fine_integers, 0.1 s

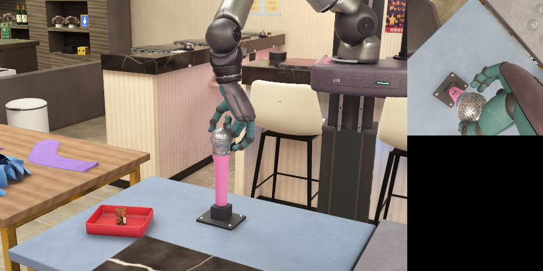R 459 -252 219, -4 -47 -88, 8 88 -47, 58, tips 15 10 125, 23 83 126, 6 83 125, -10 40 66, -22 39 60. Base. Camera 1532 87 548, -90 -33 -28, -34 94 0
45885,-25203,21944,-1367,-30256,7585,5780,1520,993,12461,2343,8265,12563,642,8281,12541,-984,3992,6577,-2162,3917,5962,0,0,0

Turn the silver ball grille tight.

45665,-25403,21925,8316,-30690,7668,5767,1454,1047,12460,2346,8259,12565,637,8340,12535,-988,3988,6568,-2122,3963,5926,1,9,1
